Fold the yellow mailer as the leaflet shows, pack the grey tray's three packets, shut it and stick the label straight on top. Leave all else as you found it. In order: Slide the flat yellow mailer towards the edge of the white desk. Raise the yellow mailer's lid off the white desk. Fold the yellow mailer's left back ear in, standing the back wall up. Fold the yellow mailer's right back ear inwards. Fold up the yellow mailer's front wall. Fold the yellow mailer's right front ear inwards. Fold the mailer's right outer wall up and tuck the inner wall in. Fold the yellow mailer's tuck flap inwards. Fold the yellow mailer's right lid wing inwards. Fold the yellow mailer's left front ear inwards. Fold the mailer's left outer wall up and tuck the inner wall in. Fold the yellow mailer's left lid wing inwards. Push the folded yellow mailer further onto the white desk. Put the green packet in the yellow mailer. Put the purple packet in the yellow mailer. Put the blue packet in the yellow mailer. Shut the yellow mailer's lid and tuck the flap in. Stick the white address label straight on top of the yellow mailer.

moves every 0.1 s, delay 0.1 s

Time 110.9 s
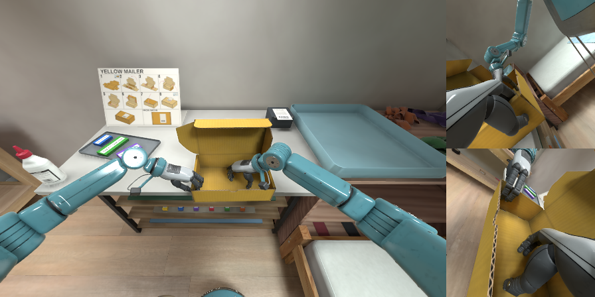C542 R519628335500600500416500555061t515509624i521582625m504587625e594586277 L475620321529596502404529495005t516460621i521440624m504439623e395582267 E500542

Lm500508496
hold
L502504501500500501500
L504508501499500507500
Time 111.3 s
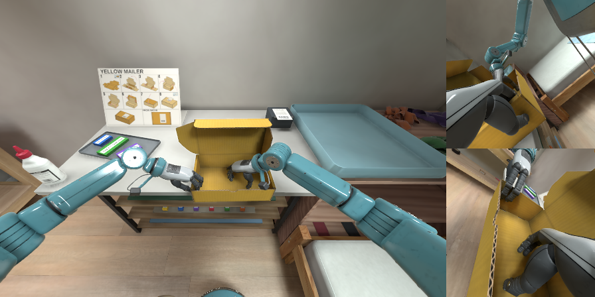C542 R519628335500600500416500555061t515509624i521582625m504587625e594586277 L475620321528596502404529495005t516460621i522441624m504439623e395582266 E500542

L506512501499500513500
L507515501499500517500
L507518501498500517500t503478490m500505499
L505518501498500513500
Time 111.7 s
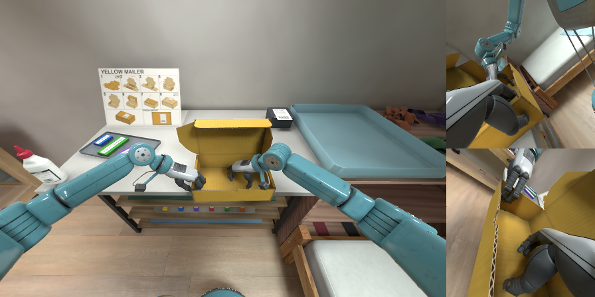C542 R519628336500600501417500555061t515509624i521583625m504587625e594586277 L475621322511599502401511495005t516461621i522442623m504440621e397579271 E500542

L504518500498500509500
hold
hold
L502517500
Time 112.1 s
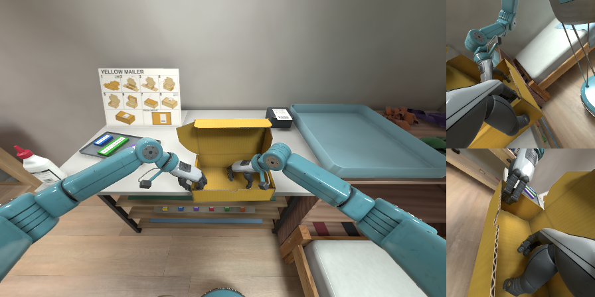C542 R519628336500600501417500555061t515509624i521583625m504587625e594586277 L475621322501600501400501494005t516462621i522443623m504441622e400577275 E500542

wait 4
L501507501t501487496i499507498m500501500
L502511500t500501500i500501500m500501500
L502510500i500499500m500499500
L501503500t500501500i500498500m500498500
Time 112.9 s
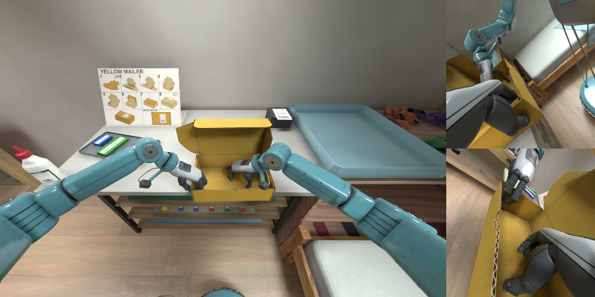C542 R519628335500600500416500555061t515509624i521583625m504587625e594586277 L475622321500600500400500494008t516464622i521442623m504441622e400578275 E500542

L499487503500499495500t500501500i500497500m500497500
L498475505501498490500t501501500i500497500m500497500
L497468511501498489500t500508500i500493501m500494501
L495469519501498491500t500511502i500493502m500494503
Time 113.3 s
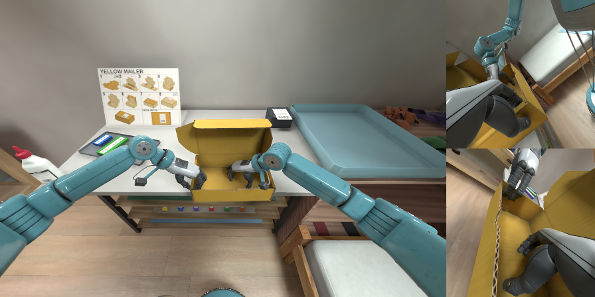C542 R519628335500600500416500555061t515508624i521583625m504587625e594586277 L475613323511599501401511493015t516467622i521438623m504437622e397576274 E500542

L491478526t499509502i500494502m500494503
L488489527500500498500i500496501
L490498520m500498501
L494505510i500498500
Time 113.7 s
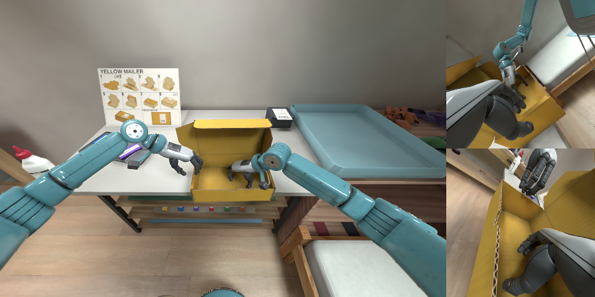C542 R519628335500600500416500555061t515508624i521583625m504587625e594586277 L471606333516599502402516492030t515476624i521431625m504431625e399574277 E500542

L497509504m500499500
L499510502
L500510501
L500512501
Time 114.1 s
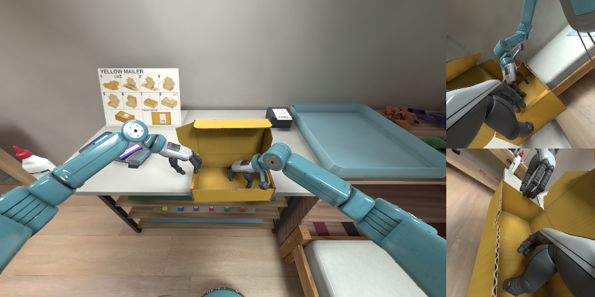C542 R519628335500600501416500555062t515509624i521583625m504587625e594586277 L471608334517599502402517492031t515476624i521430625m504431624e399575277 E500542

L499512501499499501500m500499501
Lm500498502
L498510501m500497503
hold
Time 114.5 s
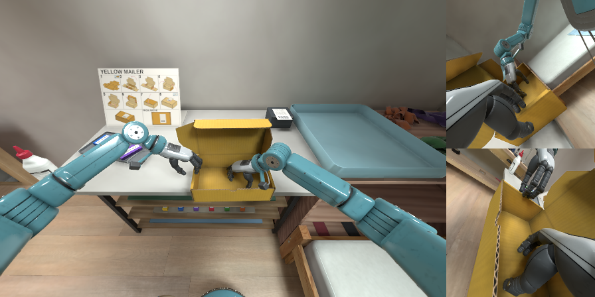C542 R519628336500600501416500555062t515509624i521583625m504587625e594586277 L471609334517598503402517492031t515476624i521430625m505431623e399575276 E500542

Li499500501m499497504
hold
Lm499496504
hold
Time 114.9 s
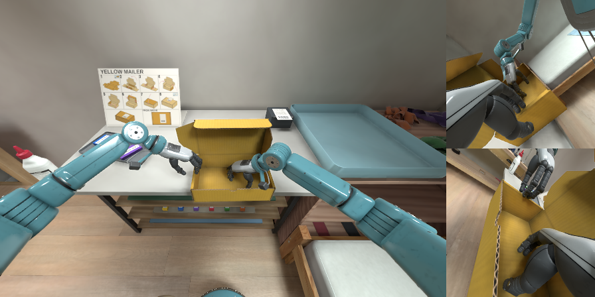C542 R519628336500600501416500555062t515509624i521583625m504587625e594586277 L471609334517598503402518492031t515476624i521430626m504431624e399575276 E500542

Lm499496504
L499507501t500505500i500494499m499490503
L498500501t500511500i500487499m499482503
L493491504498500504500t500516500i500484499m499475501
L484478509499500506500t500513500m500486499
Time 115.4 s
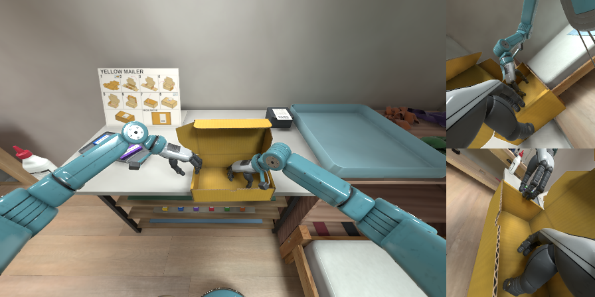C542 R519628335500600500416500555062t515508624i521583625m504587625e594586277 L471609334516599502402516491043t515481624i521424625m503422627e399575276 E500542

L475478512499499505500m501497498
L471483514500497499500m501504498
L469490515501495492500m501504499
L468494514502493487500
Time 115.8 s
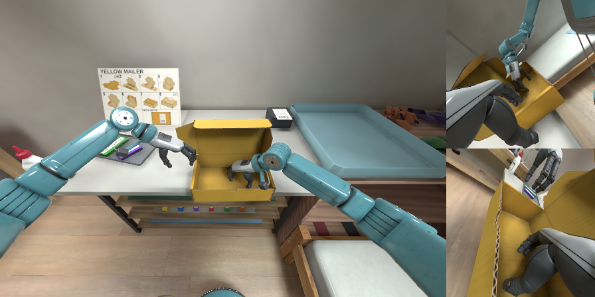C542 R519628335500600500416500555062t516508624i521582625m504587625e594586277 L460600338514599502402514489066t515493624i521413625m504411625e396569276 E500542

L471497514502492484500e486504484
L474499514503491483500
L477500516504490484500
L480501517504490484500
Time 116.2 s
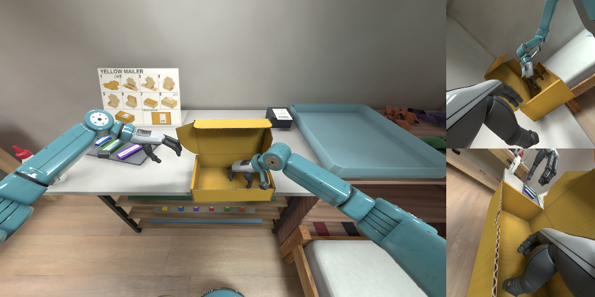C542 R519628335500600500416500555062t515508624i521582625m504587625e594586277 L449598344536593509410537478066t515494624i521413625m504413625e391572270 E500542

L484502520504490486500
L489502523504489490500
L495504529502489495500
L501507535500490500500
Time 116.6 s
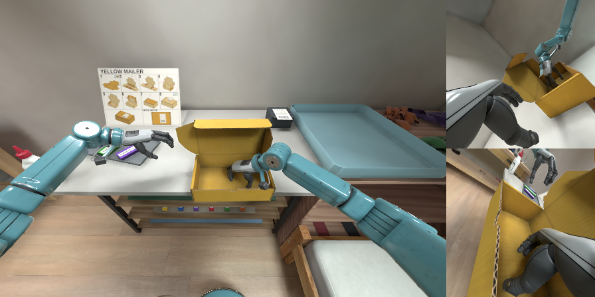C542 R519628335500600500416500555062t515508624i521583625m504587625e594586277 L443598353549584521422554468066t515494624i521413625m504413625e393576270 E500542

L513507532499493503500
L529504520
L531502509500499501500
L517501503
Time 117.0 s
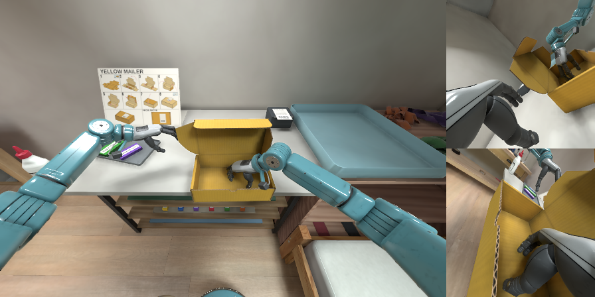C542 R519628335500600500416500555062t516508624i521583625m504587625e594586277 L451600364546586523424552461066t515494624i521413625m504413625e401576277 E500542

L504501501
hold
hold
L502500488500499500500
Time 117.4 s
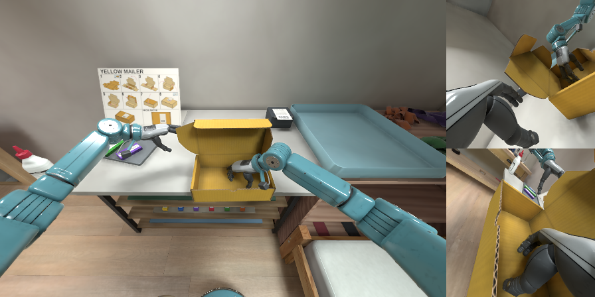C542 R519628335500600500416500555062t515508624i521582625m504587625e594586277 L453600364546586524424552461066t515494624i521413625m504413625e401576277 E500542

L504499475e477503477
L505499467499498500500
L506500466499497500500
L511500467500497500500i501500501
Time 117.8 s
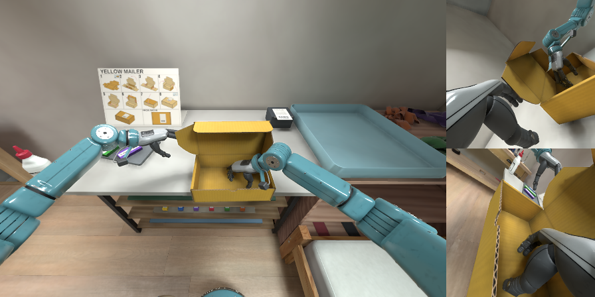C542 R519628335500600500416500555062t516508624i521582625m504587625e594586277 L455600352545586525425551458066t515494624i520413625m504413625e391577266 E500542

L516499469500498499500
L524499475500498499500
L530499482500497500500
L534500490500497500500
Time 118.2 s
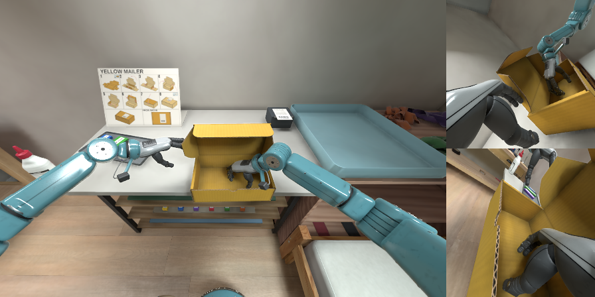C542 R519628335500600500416500555062t516508624i521582625m504587625e594586277 L462599342544586527427552455065t515494624i520414626m504413625e386577260 E500542

L535500497500498500500i502498500
L533501505500498500500i502497499
L530501513500497500500i501498499m500499500
L524501518500497500500i499500500m500498500
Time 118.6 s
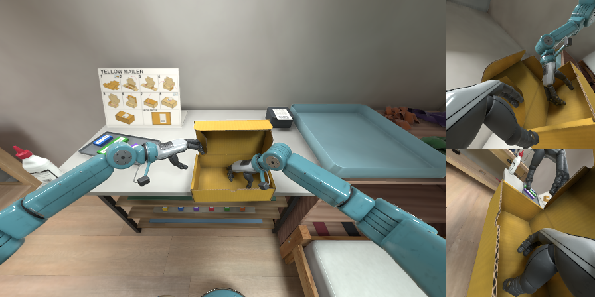C542 R519628335500600500416500555062t515508624i521582625m504587625e594586277 L477599342543586529430552451066t515494624i522412625m504414625e392580265 E500542

L518501520500497500500
L510501518
L505501514m500497500
L502501509
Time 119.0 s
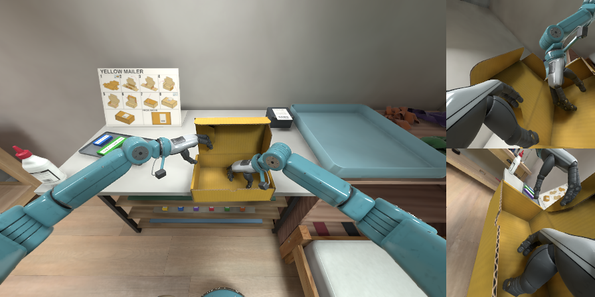C542 R519628335500600500416500555062t515508624i521582625m504587625e594586277 L482599348542586530431552450065t515494624i521413626m504414625e397581270 E500542

hold
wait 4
Lm500497501
L500501498499499501500
L503501485498500502500
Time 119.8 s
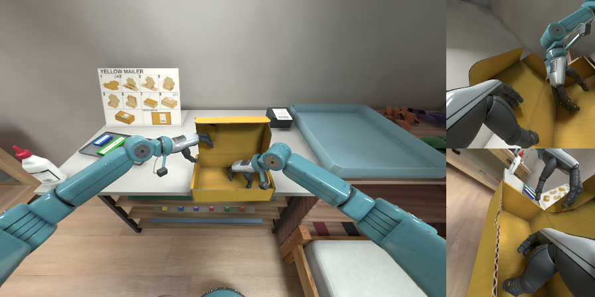C542 R519628335500600500416500555062t515508624i521582625m504587625e594586277 L483599349542586531431552450066t515494624i521413626m504412626e398581271 E500542

L506502470497501504500
L508503456496501506500
L509502452495501506500m499500499
L506501469m500501499
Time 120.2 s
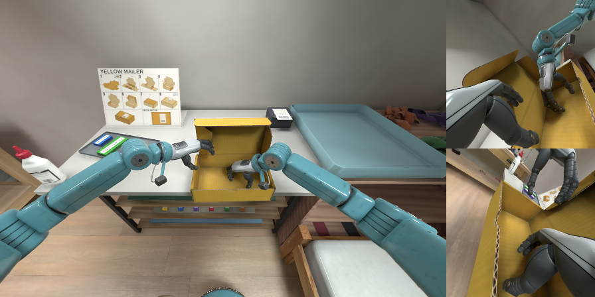C542 R519628335500600500416500555062t515508624i521582625m504587625e594586277 L485600337537589527428546448067t515494624i521413626m504411626e395582267 E500542

L502501490m500502499
L500501500
Lm500501500
hold
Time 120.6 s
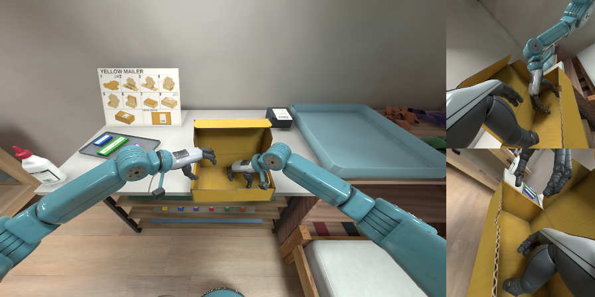C542 R519628335500600500416500555062t515508624i521583625m504587625e594586277 L486600329535590525426543447066t515494624i521413626m504412625e394582265 E500542

hold
hold
hold
R502502499t500498500m500501500 L499499492500498500500
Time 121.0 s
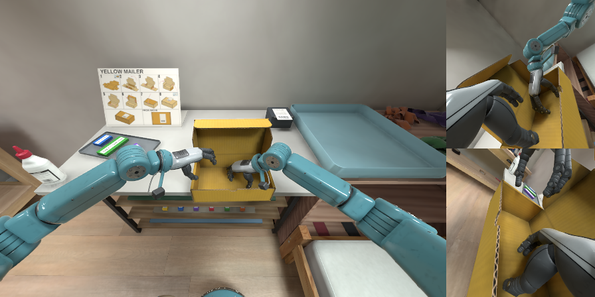C542 R519628335500600500416500555062t515508624i521583625m504587625e594586277 L486600329535590525426543447066t515494624i521413626m504412625e394582265 E500542

R501495500498502498500t500497500i500506500m500502500 L498498484500496500500
R497492503500506501500t500496500i500506500m500502500 L497498481500495500500
R492492506503511504500i500504500m500502500 L495498482500495500500
R489496508504515505500 L493497486500495500500
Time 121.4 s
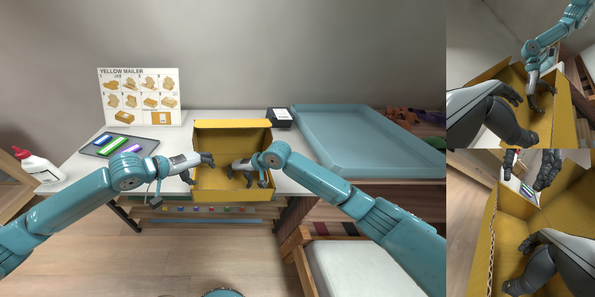C542 R518625336498600501421498562070t515505624i521589625m504589625e593586276 L484599322533590527430543443066t515494624i521413626m504412625e391584259 E500542

R487499510505518505500 L492498490499494501500
R488500511505519504500t500499500 L491498494499493501500
R489500511504519503500 L488497498499491501500
R491499511504519502500 L482496501499489501500
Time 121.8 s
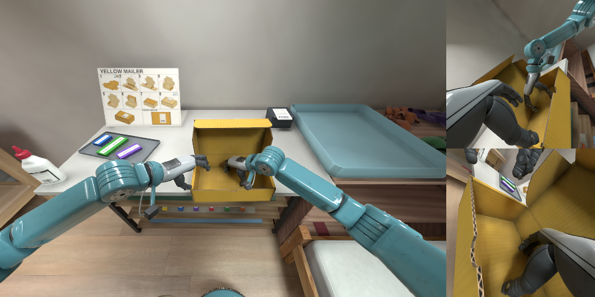C542 R513625341493599508441489580071t515504624i521590625m504590625e588591275 L480598319529591529436541435066t515494624i521413626m504412625e389585255 E500542

R491500510504519502500 L476495505498487502500
R492500512503515501500 L469495508496485503500e490490496
R493501515502509500500 L464494511495483503500
R493500521501505500500 L461493514495481503500
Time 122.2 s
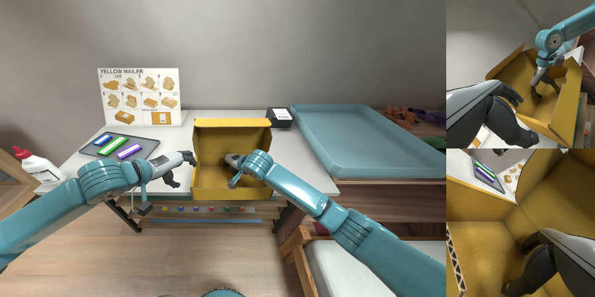C542 R510625345494599513459485590072t515503624i521590625m504590625e581594274 L469596321521593530448537423066t515494624i521413626m504412625e387583254 E500542

R493500524 L461493515494481504500
R491500527 L460494516493481504500
R490500530 L460494517493482503500
R488500533 L459493518493482502500
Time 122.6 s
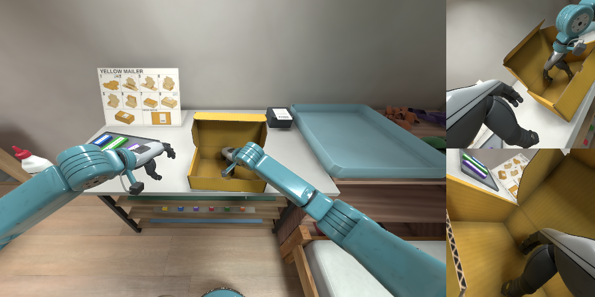C542 R505625358494599514461485591072t515503624i521590625m504590625e572590281 L450593329508597525473526407066t515494624i521413626m504412625e383577254 E500542

R487500535500501500500 L459493519493482502500
R486500537 L459494520493482501500
R485500537 L461494520493482501500
R486501534e465466518 L464494518493484501500
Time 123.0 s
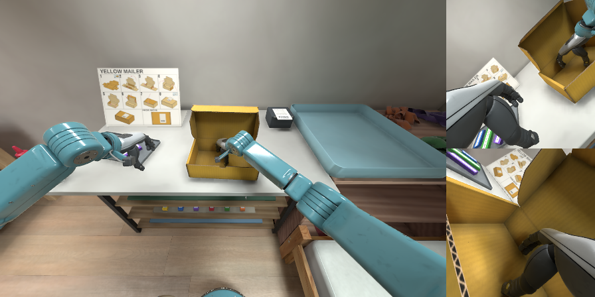C542 R500625373494599513462486591072t515503624i521590625m504590625e558581288 L432590336501599515498515401066t515494624i521413626m504412625e382573257 E500542

R488501529e464462515 L470495515494486500500
R492500523e464465509 L478497511496490500500
R495498513e471475504 L486498507498494500500
R500494499498501499500e503493502 L493499504
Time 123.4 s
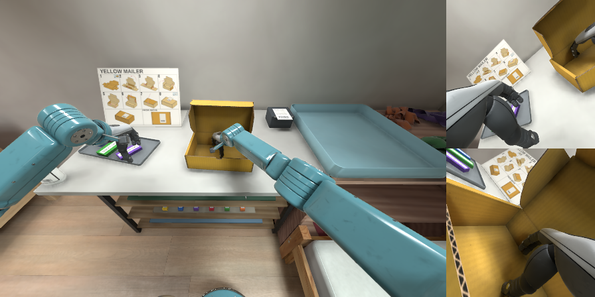C542 R496625382494599514462485591072t515503624i521590625m504590625e543567292 L422589341499600509514509401066t515494624i521413626m504412625e383571260 E500542

R503491485496501498500e529507504
R505490476495500498500e537510503
R503480471496500499500e537508501
R501468467
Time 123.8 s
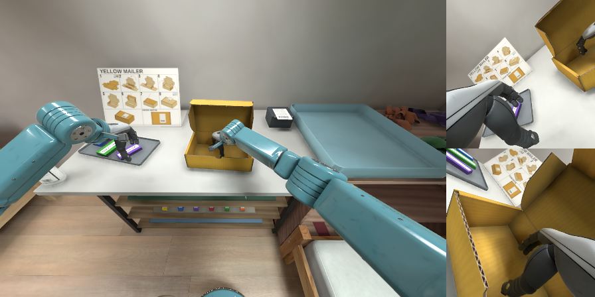C542 R496619374497600508462491592072t515503624i521590625m504590625e557570294 L422588342499600509514509401066t515494624i521413626m504412625e383571260 E500542

R501461467
R501457468
R501463470
R502473472
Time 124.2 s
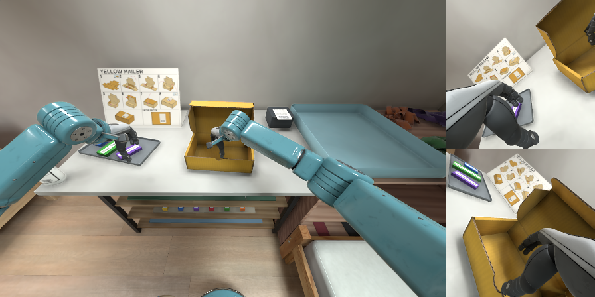C542 R497604362496600508462491592072t515504624i521590625m504590625e566570294 L422589342499600509514509401066t515494624i521413626m504412625e383571260 E500542

R507482474
R512485475
R518487475500499500500
R522488476
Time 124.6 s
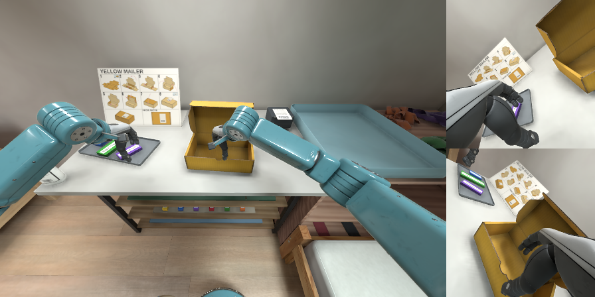C542 R500597350496600508462491592072t515504624i521590625m504590625e574570293 L422589342499600509514509401066t515494624i521413626m504412625e383571260 E500542

R528489477500500500500
R533490477501500500500
R539491478501499500500
R544492479501499501500
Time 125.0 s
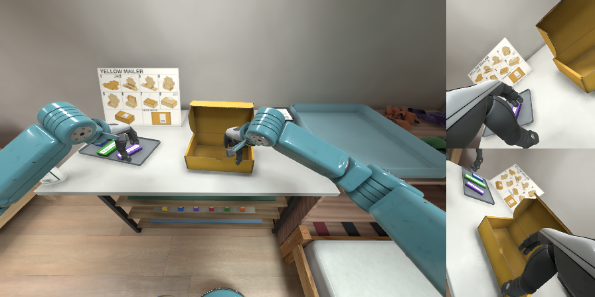C542 R513592340496599510461489592072t515504624i521590625m504590625e587571289 L422589342499600509514509401066t515494624i521413626m504412625e383571260 E500542

R549493480
R552494481501499500500
R554494483501499501500
R556495484501499501500
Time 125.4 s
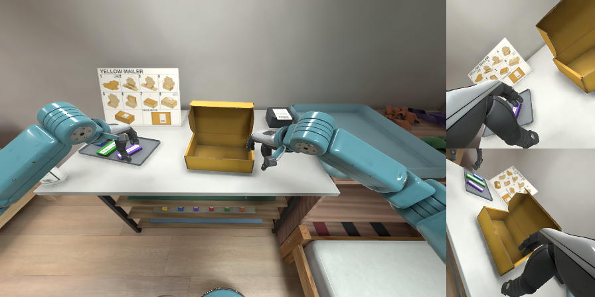C542 R534589332495599512460487591072t515504624i521590625m504590625e606571278 L422589342499600509514509401066t515494624i521413626m504412625e383571260 E500542

R557497485501499501500
R556498487502499500500
R556498488502499500500
R554499490501499501500
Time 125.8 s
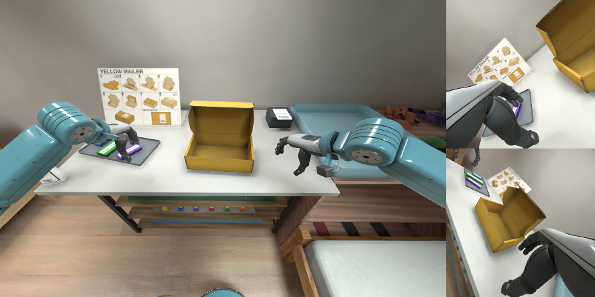C542 R557588326494599515459484590072t515504624i521590625m504590625e626564259 L422589342499600509514509401066t515494624i521413626m504412625e383571260 E500542

R536499494
R515499498500500500500
hold
hold
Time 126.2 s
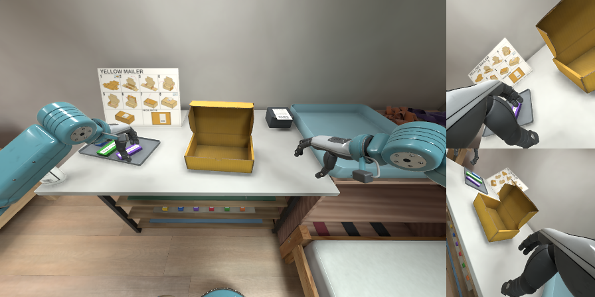C542 R570587324493599516459483589072t515504624i521590625m504590625e635554244 L422589341499600509514509401066t515494624i521413626m504412625e383571260 E500542

hold
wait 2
R500500499 L500500500
R500500498 L500500499
R500500498
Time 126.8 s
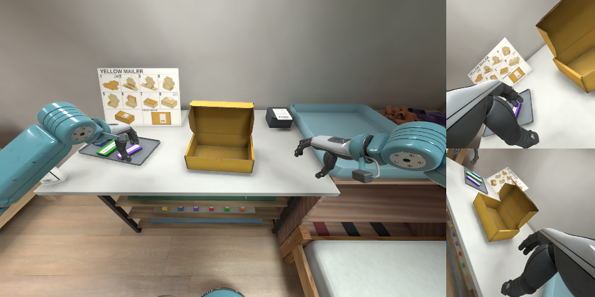C542 R570587324493599515459483589072t515504624i521590625m504590625e635554243 L422589341499600509514509401066t515494624i521413626m504412625e383571260 E500542

hold
hold
R504501499
R523501496
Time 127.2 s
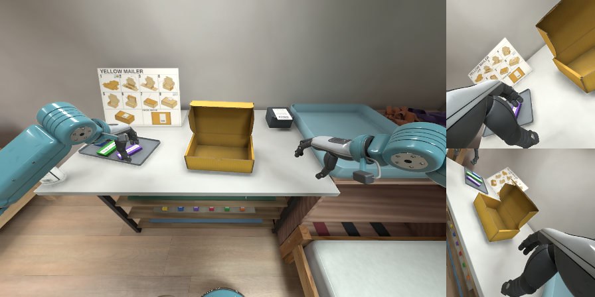C542 R570587323493599515459483589072t515504624i521590625m504590625e635553243 L422589341499600509514509401066t515494624i521413626m504412625e383571260 E500542

R541500494501499501500
R533499495502499501500
R514499498
hold
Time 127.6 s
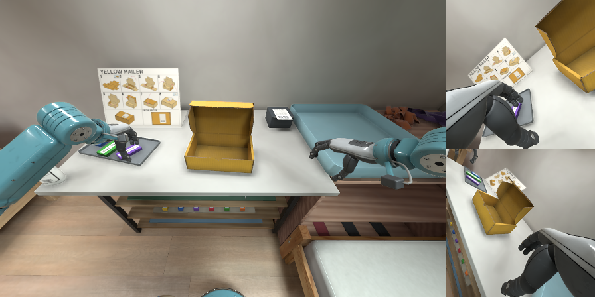C542 R582587322492598517458481589072t515504624i521590625m504590625e638543233 L422588341499600509514509401066t515494624i521413626m504412625e383571260 E500542

hold
hold
R500500500 B503502500
B513508499
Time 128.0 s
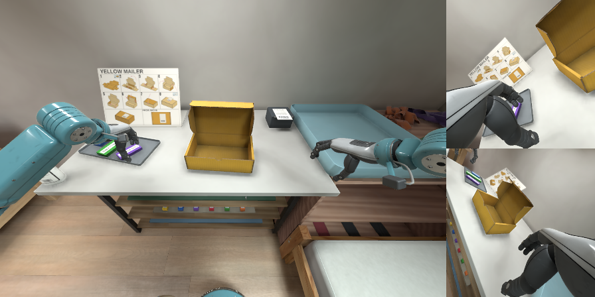C542 R582587322492598517458481589072t515504624i521590625m504590625e638543233 L422588341499600509514509401066t515494624i521413626m504412625e383571260 E500542

B526517499
B537524499
B543528498
B544529498
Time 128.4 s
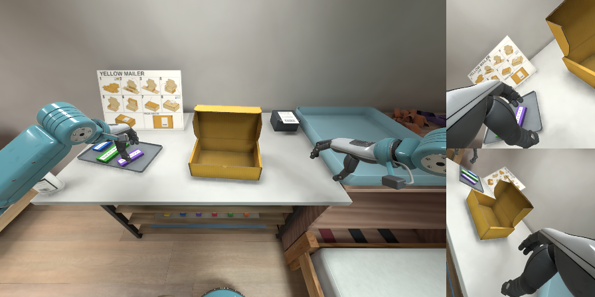C542 R582587322492598517458481589072t515504624i521590625m504590625e638543233 L422589341499600509514509401066t515494624i521413626m504412625e383571260 E500542

B540526498
B532520499
B521513499
L502498498
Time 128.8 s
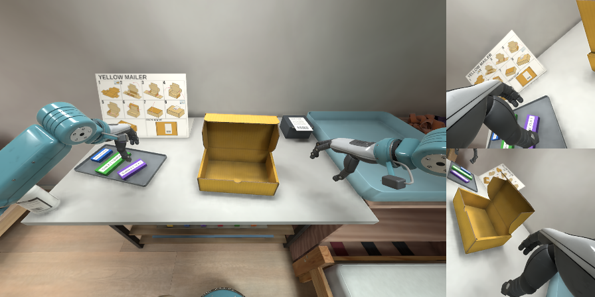C543 R582587321492598517458482589072t515504624i521590625m504590625e638543232 L422589341499600508514508401066t515494624i521413626m504412625e384571259 E500542

hold
hold
hold
hold
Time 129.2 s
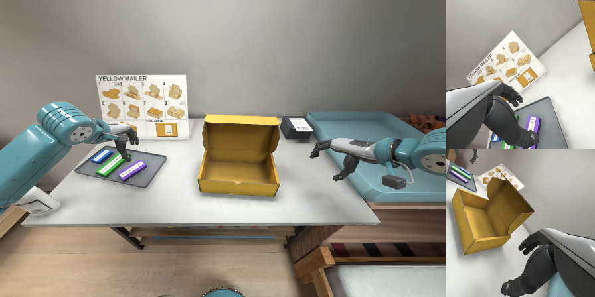C542 R582587322492598517458481589072t515504624i521590625m504590625e637543233 L422588341499600509514509401066t515494624i521413626m504412625e383571261 E500542

hold
hold
hold
hold
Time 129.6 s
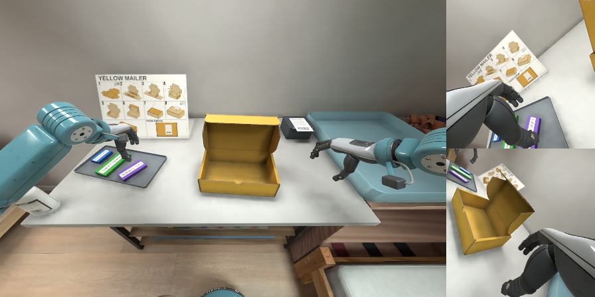C542 R582587322492598517458481589072t515504624i521590625m504590625e638543233 L422588341499600509514509401066t515494624i521413626m504412625e383571260 E500542

L487500504499491500500t500504500i500497500m500497500
L474500507499482500500t500509500i500491500m500491500
L469500509499479500500t500511500i500490500m500489500
L468500509498479499500
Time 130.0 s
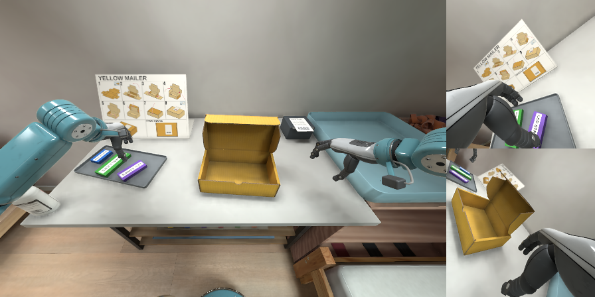C542 R582587322492598517458481589072t515504624i521590625m504590625e638543233 L413589344498600507533507406082t515501624i521405626m504405625e384571261 E500542

L468500508498479499500m500497500
L468500508499478500500i500499500
L469501508499478500500
L469503509499479500500
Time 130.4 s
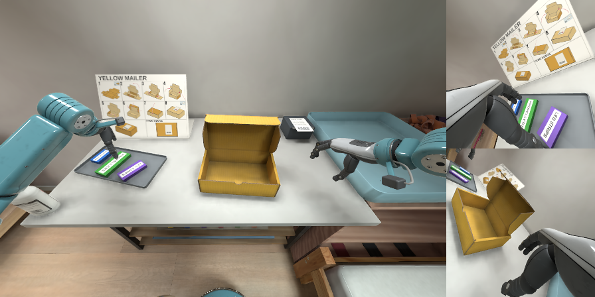C542 R582587322492598517458481589072t515504624i521590625m504590625e638543233 L401589347498600504558505419089t515505624i521402626m504402625e385570264 E500542

L468510509499479499500
L468518509499479499500
L468526508499479499500
L469532508499479499500
